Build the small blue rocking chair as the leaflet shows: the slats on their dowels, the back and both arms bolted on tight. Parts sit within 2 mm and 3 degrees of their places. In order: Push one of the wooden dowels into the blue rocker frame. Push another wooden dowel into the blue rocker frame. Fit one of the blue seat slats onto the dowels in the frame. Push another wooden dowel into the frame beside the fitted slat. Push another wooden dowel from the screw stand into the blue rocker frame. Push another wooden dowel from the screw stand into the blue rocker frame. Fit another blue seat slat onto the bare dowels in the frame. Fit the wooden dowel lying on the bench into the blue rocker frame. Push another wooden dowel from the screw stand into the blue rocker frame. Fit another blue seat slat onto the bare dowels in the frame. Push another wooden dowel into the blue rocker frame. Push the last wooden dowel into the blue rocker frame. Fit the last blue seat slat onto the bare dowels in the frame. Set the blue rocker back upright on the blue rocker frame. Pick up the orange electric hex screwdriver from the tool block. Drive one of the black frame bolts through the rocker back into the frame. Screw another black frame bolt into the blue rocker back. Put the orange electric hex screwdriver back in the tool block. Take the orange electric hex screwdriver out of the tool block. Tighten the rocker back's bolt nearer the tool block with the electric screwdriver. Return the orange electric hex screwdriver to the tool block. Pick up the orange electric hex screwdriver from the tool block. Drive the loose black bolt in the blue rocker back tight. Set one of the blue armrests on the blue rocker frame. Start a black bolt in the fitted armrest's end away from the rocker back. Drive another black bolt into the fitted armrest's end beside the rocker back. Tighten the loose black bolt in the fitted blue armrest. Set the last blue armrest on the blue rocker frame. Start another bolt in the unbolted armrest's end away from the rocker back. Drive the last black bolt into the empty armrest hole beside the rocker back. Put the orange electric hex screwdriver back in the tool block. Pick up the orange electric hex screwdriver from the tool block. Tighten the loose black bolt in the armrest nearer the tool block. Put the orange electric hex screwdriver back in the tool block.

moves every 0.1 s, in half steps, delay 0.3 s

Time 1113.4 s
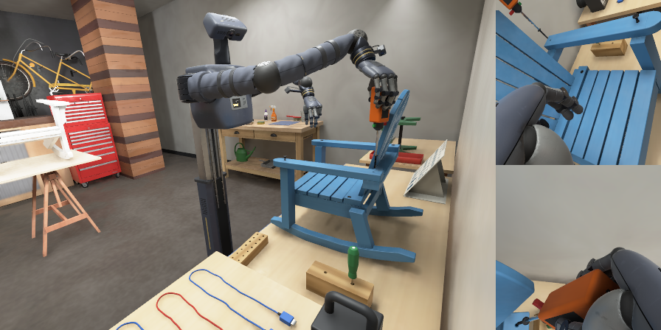C518 R600519441497600498538499407036t520521624i520572626m503572626r488562621l472567609e515493450 L576547558500600500488500599073t515497625i523409626m506409625r490460566l478460559e554473654

L499498501
R499496501
hold
L496486490500502500500
L494472475500506500500
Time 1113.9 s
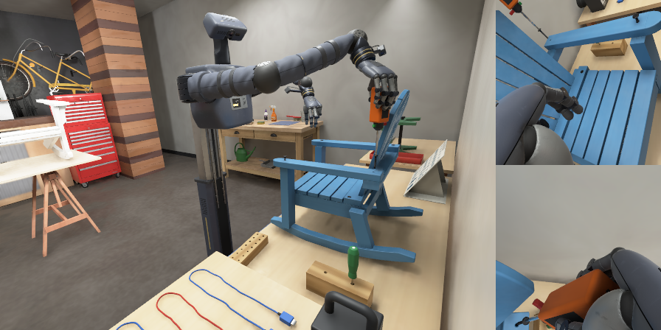C518 R600519441497600498538499407036t520521624i520572626m503572626r488562621l472567609e515493450 L576547558500600500488500599073t515497625i523409626m506409625r490460566l478460559e554473654

L493478467500510500500
L496494467500510500500
L497506469500508500500
L499508470500506500500e532680473
L497506472500506500500e527650456
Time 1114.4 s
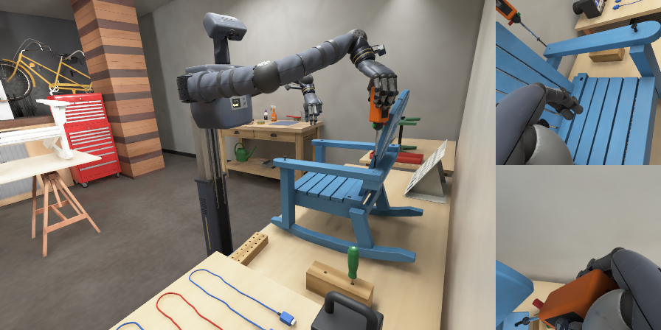C518 R600519441497600498538499407036t520521624i520572626m503572626r488562621l472567609e515493450 L574544552500600500494500600073t515497625i523409626m506409625r490460566l478460559e560485653

L493504467500508500500
L491508460500510500500
L490514434500518500500
L487520405500526500500
L486522390500528500500
